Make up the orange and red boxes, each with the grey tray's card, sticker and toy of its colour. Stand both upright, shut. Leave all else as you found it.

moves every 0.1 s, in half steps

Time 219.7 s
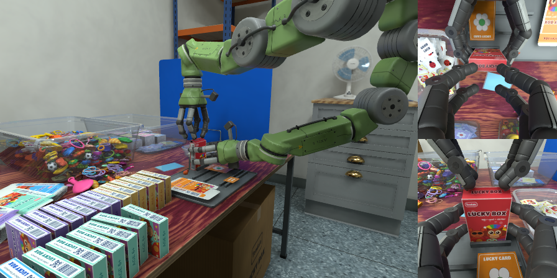C512 R495554450418520554555501583059t518462647i518537647m482537646r482462646e618512421 L490539453502600497446499416027t518521647i518478647m482479647r482520646e529478390

Li500501499
L502494498
L502492498
L502492498
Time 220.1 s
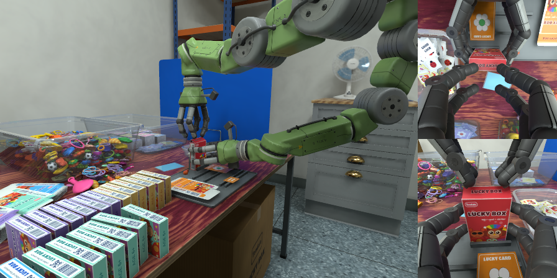C512 R495554450418520554555501583059t518462647i518537647m482537646r482462646e618512421 L490538453502600497446498416026t518521647i518479647m482479647r482520646e530478390

L502492498
hold
hold
hold
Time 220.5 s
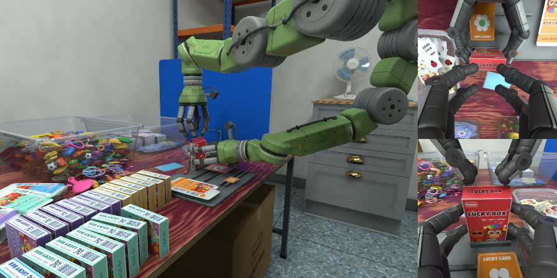C512 R495554450418520554555501583059t518462647i518537647m482537646r482462646e618512421 L490538453502600497446499416026t518521647i518479647m482479647r482520646e530478390

L498496502
L494494504
L490494506
L488500508500500498500
